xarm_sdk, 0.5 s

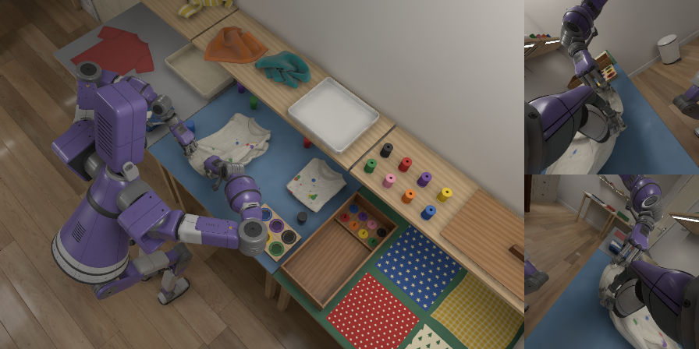R 396 -76 833, 0 11 -99, 7 99 11, 0, tips 18 45 121, 23 59 126, 4 57 125, -13 53 122. L 395 85 834, 0 -11 -99, -7 99 -11, 0, tips 18 -45 121, 25 -58 126, 5 -55 124, -13 -52 122. Base. Camera -35 -779 2353, 33 33 -88, 71 -70 1
right.set_servo_cartesian([395.8, -75.6, 833.2, 173.6, -0.6, 176.2])
right.set_gripper_position(0)
right.move_thumb(17.7, 44.9, 121.3)
right.move_index(23.1, 59.4, 125.8)
right.move_middle(3.6, 57.4, 125.2)
right.move_ring(-12.5, 52.8, 122.1)
left.set_servo_cartesian([394.9, 84.7, 833.9, -173.6, -0.6, -175.9])
left.set_gripper_position(0)
left.move_thumb(17.5, -45.3, 121.4)
left.move_index(24.6, -57.8, 125.9)
left.move_middle(4.6, -55.1, 124.2)
left.move_ring(-12.6, -52.1, 122.0)
base.move(0.0, 0.0, 0.0)

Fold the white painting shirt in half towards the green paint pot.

right.set_servo_cartesian([412.7, -77.6, 912.4, 171.7, -2.6, 175.9])
right.move_thumb(18.8, 67.9, 109.4)
right.move_index(20.1, 38.3, 117.8)
right.move_middle(4.3, 48.1, 120.8)
right.move_ring(-12.5, 52.2, 122.1)
left.set_servo_cartesian([411.5, 86.8, 912.9, -171.4, -3.0, -176.0])
left.set_gripper_position(1)
left.move_thumb(18.5, -67.7, 109.8)
left.move_index(20.1, -38.9, 117.5)
left.move_middle(4.8, -47.9, 121.0)
left.move_ring(-12.5, -51.5, 121.9)
base.move(0.1, 0.0, 0.0)
